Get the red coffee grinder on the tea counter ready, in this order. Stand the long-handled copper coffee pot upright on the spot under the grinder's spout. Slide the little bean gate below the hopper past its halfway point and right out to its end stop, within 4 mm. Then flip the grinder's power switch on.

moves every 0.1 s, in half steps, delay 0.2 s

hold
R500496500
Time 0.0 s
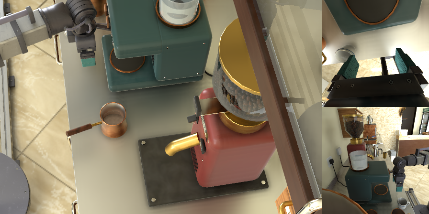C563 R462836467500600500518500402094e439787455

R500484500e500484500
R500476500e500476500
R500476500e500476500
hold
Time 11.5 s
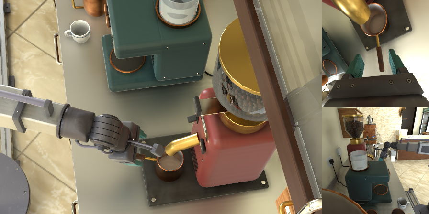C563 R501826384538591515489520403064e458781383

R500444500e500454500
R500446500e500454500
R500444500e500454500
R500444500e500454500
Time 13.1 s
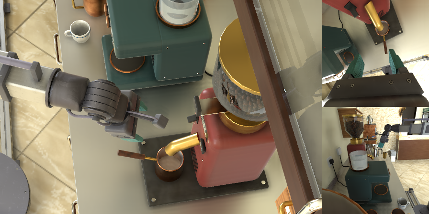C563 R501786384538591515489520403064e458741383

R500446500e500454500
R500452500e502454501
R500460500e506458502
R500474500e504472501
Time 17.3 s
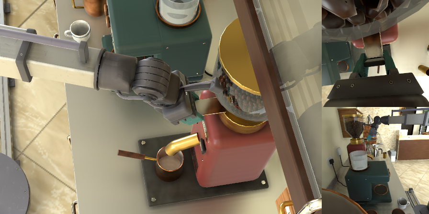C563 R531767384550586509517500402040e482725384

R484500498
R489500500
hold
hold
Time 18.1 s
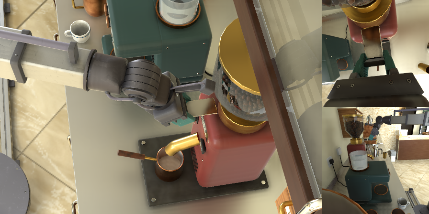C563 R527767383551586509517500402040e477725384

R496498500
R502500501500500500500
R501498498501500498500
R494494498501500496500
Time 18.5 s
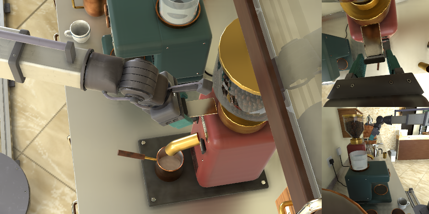C563 R525767383551586509517500401053e476725384

R484488498502500488500
R475482497503500482500
R469474497504500474500
R467464503506500468500
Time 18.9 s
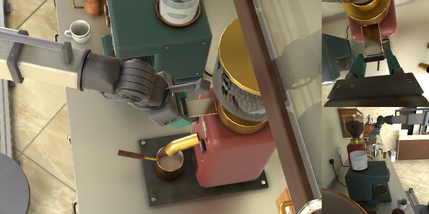C563 R524766383554584510517500401053e474725384

R470458512506502466460
R476456523504500465460
R484456532504500465460
R487460534505500470500
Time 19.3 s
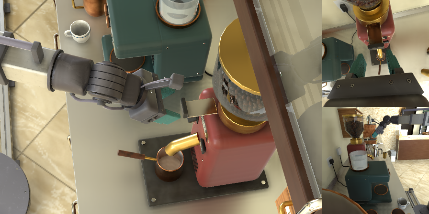C563 R518759384570570512517500401053e460725384

R492466527505500476500
R495474519504500484460
R498484512502500490463
hold
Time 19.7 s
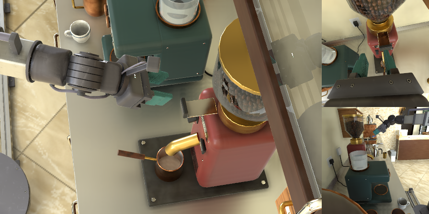C563 R515751390583554514516500401037e450725388

hold
hold
hold
hold
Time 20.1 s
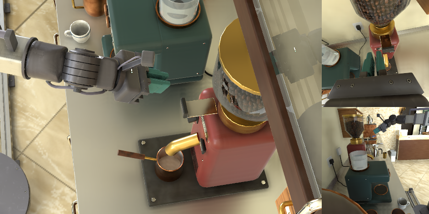C563 R515749391585551514516500401005e448725389

hold
R500504500
R502510501e501510498
R502520501e501520498
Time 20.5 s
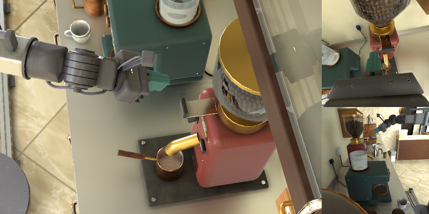C563 R515749391585550514516500401000e448725389

R500528500e501528498
R500538500e500538500
R500548500e503542499
R500556500e504546500
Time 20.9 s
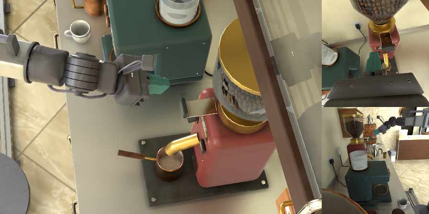C563 R515754391585550514516500401000e449728389

R500558500e503546499
R500556500e503546499
R500556500e503546499
R500554500e500546500
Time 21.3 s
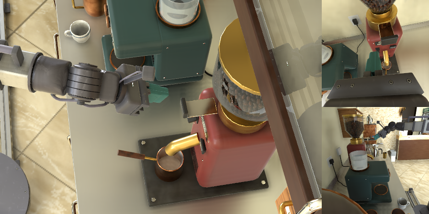C563 R515764391585552514516500401000e449738389

R500552500e500546500
R500552500e500546500
R500552500e500546500
R500556500e502546501
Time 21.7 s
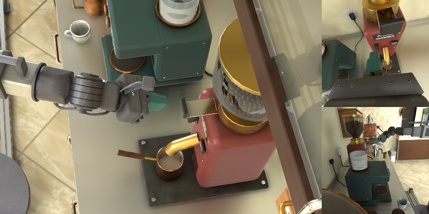C563 R515774391584552514516500401000e449748389

R500556500e500546500
R500554500e500546500
R500552500e500546500
R500552500e500546500
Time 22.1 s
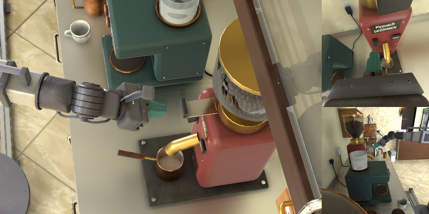C563 R515785391584552514516500401000e449758389

R500554500e500546500
R500554500e500546500
R500554500e500546500
R500552500e500546500
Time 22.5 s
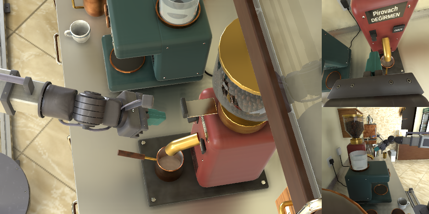C563 R515794391584552514516500401000e449768389

R500552500e500546500
R500550500e498546499
R500542500e496546499
R500532500e496536499
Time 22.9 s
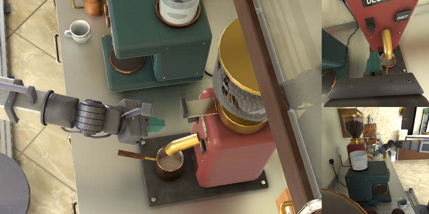C563 R515804391584552514516500401000e449778389

R500518500e498520499
hold
hold
hold
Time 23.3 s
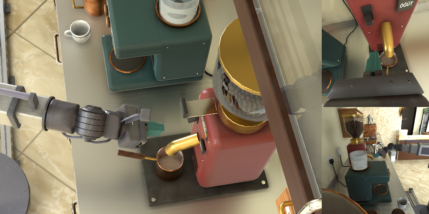C563 R515810391585550514516500401000e449785389

R506500500
R516500504
R532500506
R544500508
R548500508500498500500
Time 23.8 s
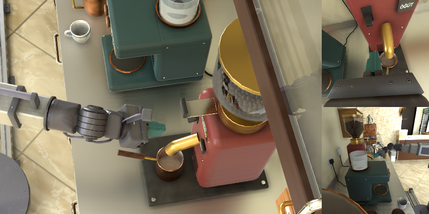C563 R516810391585550514516500401000e450785390

R548500508
R542500507
R534500506
R522500504
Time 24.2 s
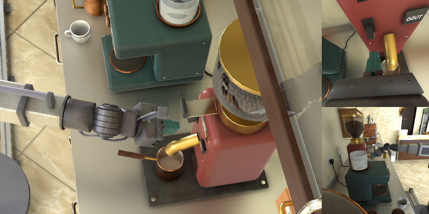C563 R526810393585550515517500402000e460785390

R514498503
R508494501501500496500
R504488501501500492500
R502480501503500486500
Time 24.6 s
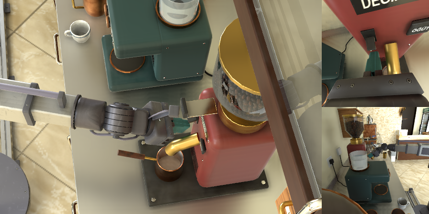C563 R531810394585550515517500402000e465785391

R502474501504500482500
R503476499504500484500
R503482499500500487500
R504490500
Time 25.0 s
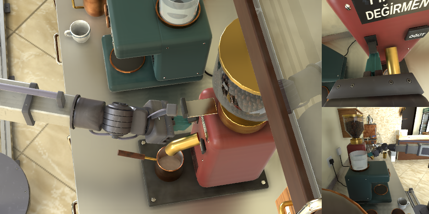C563 R532806394589543516517501402000e464785391

hold
hold
hold
hold
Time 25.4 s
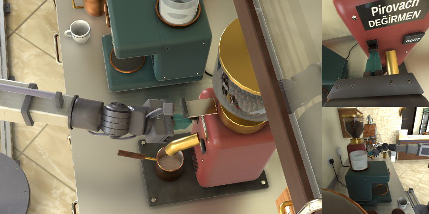C563 R532804394591538516518500402000e463785391

R492500499
R482500497
R465500496
R448500491501502498540
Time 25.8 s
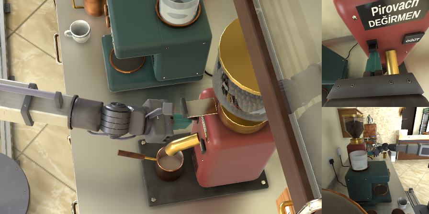C563 R532804394591538516517500402000e462785390

R430498488501502498540
R418500486500500500540
R421500487501500503540
R431500489499500502540
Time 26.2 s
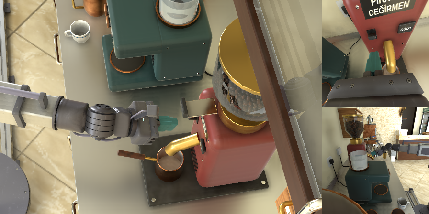C563 R521804392592537515517500401000e452786390

R452500492500500500540
R468500494500500500540
R486500497500500500540
R496500499500500500540
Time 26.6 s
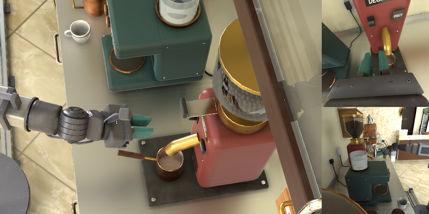C563 R507804390591537516517500401024e438785388

R500502500500500500540
R500502500500500500540
R500500500500500500534
hold
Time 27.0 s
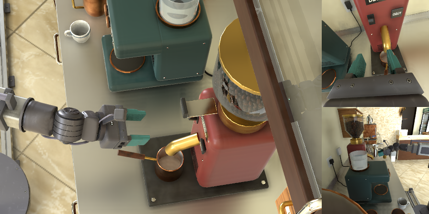C563 R505804390591538516517500401060e436785388

hold
hold
hold
hold
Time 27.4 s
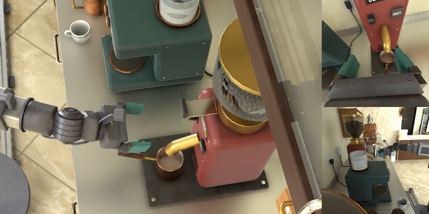C563 R505804390591538516517500401094e436785388

hold
hold
hold
hold
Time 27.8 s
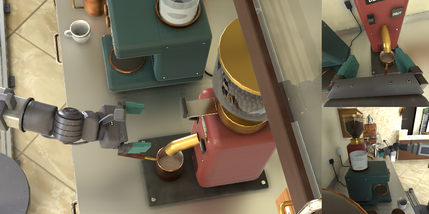C563 R505804390591538516517500401094e436785388

hold
hold
hold
hold
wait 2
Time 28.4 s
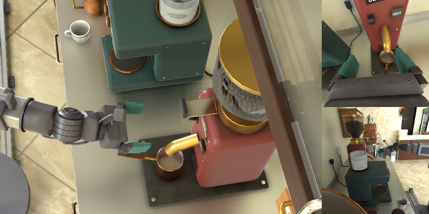C563 R505804390591538516517500401094e436785388

hold
hold
hold
hold
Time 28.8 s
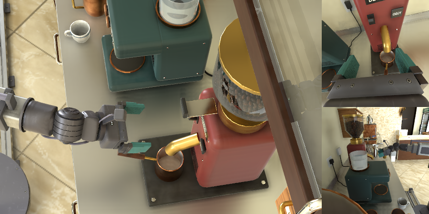C563 R505804390591538516517500401094e436785388

done
